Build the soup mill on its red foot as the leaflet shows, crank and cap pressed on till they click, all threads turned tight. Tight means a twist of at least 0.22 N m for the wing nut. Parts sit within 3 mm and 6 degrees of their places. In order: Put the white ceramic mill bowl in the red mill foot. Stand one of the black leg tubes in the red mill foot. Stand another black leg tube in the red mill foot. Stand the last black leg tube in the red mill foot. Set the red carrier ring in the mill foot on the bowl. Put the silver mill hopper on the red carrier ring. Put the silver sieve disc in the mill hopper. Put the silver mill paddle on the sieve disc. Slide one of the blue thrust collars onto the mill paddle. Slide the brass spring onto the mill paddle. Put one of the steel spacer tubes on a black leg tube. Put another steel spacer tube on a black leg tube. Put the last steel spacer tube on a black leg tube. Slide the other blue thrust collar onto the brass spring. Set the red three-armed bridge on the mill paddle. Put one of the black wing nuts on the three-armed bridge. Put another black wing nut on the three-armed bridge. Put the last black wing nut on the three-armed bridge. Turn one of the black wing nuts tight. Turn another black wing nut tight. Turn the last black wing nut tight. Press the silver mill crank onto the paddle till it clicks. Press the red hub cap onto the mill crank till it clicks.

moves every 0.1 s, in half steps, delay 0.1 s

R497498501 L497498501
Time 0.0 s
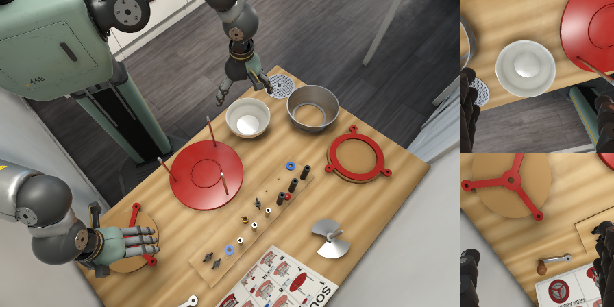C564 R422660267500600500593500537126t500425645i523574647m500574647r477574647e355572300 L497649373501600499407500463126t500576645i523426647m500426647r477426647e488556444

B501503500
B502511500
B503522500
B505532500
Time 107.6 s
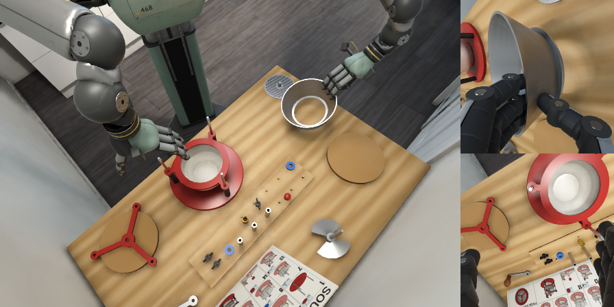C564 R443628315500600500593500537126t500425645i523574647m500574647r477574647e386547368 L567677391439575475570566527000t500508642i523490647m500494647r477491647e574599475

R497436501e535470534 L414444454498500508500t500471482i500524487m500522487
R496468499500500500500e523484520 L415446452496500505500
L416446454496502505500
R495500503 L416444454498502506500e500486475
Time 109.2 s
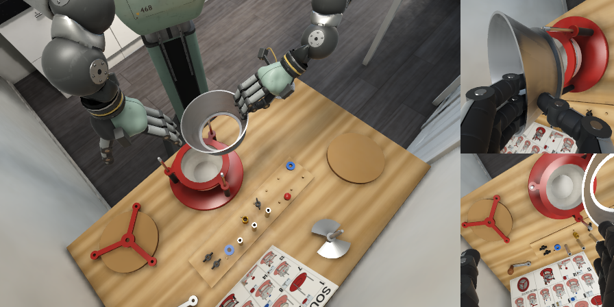C564 R443617316500600500593500537126t500425645i523574647m500574647r477574647e390542373 L493638348429565473561576521000t500508643i523490647m500494647r477491647e566591441

L430520463496500505500
L462540482
L489556496
L501564503
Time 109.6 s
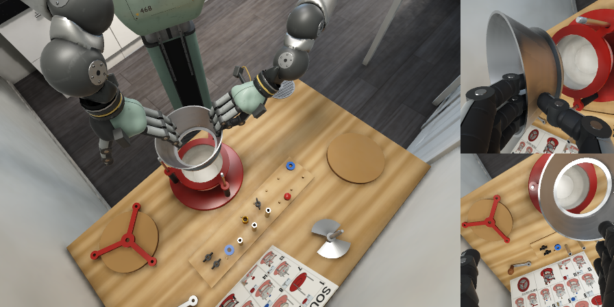C564 R443617315500600500593500537126t500425645i523574647m500574647r477574647e390542373 L481644341427563473560577520000t500508643i523490647m500494647r477491647e562594434

L503564505
L501558503t500473484i500525485m500523486r500523487e495522494
L499548502e495516494
L497528501e497514495
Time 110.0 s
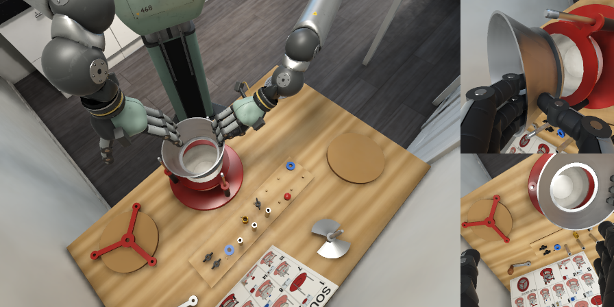C564 R443617316500600500593500537126t500425645i523574647m500574647r477574647e390542373 L481659341427563473560578520000t500509643i523490647m500494647r477491647e562601432

Le497508497
hold
hold
hold
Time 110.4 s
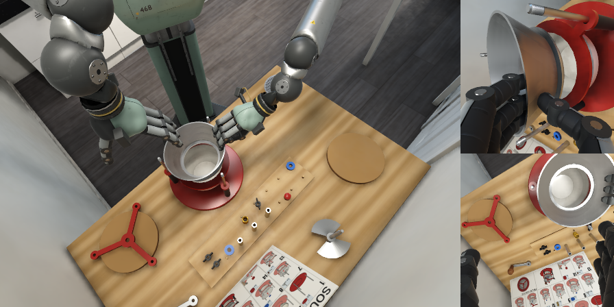C564 R443617316500600500593500537126t500425645i523574647m500574647r477574647e389542373 L481662341427563473560577520000t500509643i523491647m500495647r477491647e562602432

hold
hold
L501496504
hold
Lt500473485i500525485
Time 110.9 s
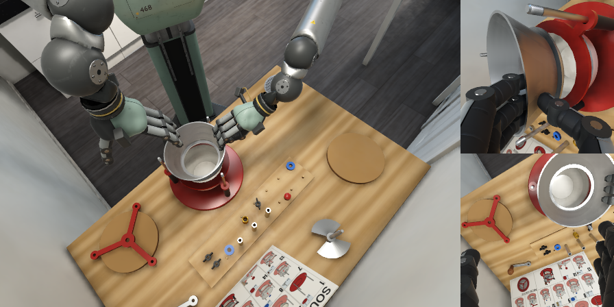C564 R443617315500600500593500537126t500425645i523574647m500574647r477574647e389542373 L482662341428563473560577520000t500509643i523491647m500495647r477491647e562602432

L497496501
hold
L497500501
L499504502
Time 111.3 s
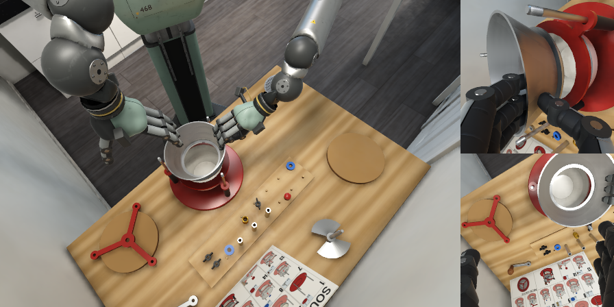C564 R443617315500600500593500537126t500425645i523574647m500574647r477574647e389542373 L481662341427563473560577520000t500509643i523491647m500495647r477491647e562602432

L499508502
L497508501
L497508501
L497506501
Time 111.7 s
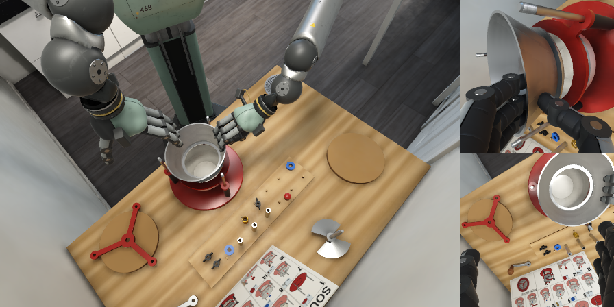C564 R443617315500600500593500537126t500425645i523574647m500574647r477574647e389542373 L481664341427563473560577520000t500509643i523491647m500495647r477491647e562603432

L499506502
L497506501
L497506501t500474486i500526485m500523486r500524487
L497506503
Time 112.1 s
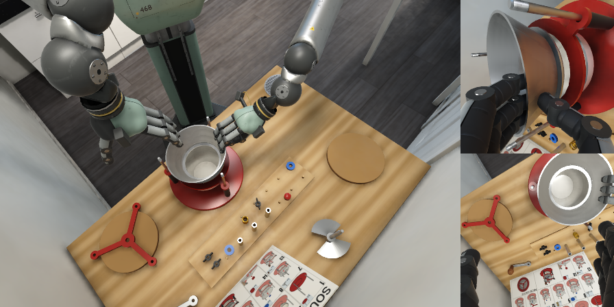C564 R443617315500600500593500537126t500425645i523574647m500574647r477574647e389542373 L481667341427563473560577520000t500509643i523491647m500495647r477491647e562604431

L495506503
L494506500499500504500
L494506500
L497506501498500506500
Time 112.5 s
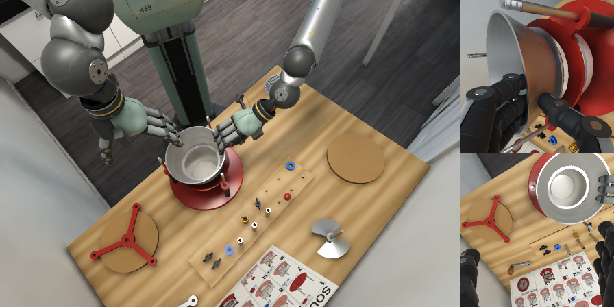C564 R443617315500600500593500537126t500425645i523574647m500574647r477574647e389542373 L481668341427563473559578520000t500509643i523491647m500495646r477492647e562605431

L501506503496500507500
L503506505496500507500
L503506505498500508500
L503506503498500508500
